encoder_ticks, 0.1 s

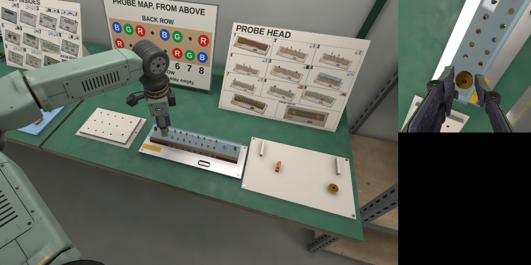R joints -70 111 91 105 70 83 -151, 693 129 75, 0 0 -100, -90 -44 0, 30. Torso joints 586. Base. Camera 280 -122 621, 60 20 -77, 30 -95 -1
1257,3307,3087,3244,2850,2997,335,30,586,0,0,2048

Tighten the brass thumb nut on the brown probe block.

1257,3281,3068,3244,2870,3021,594,18,586,0,0,2048
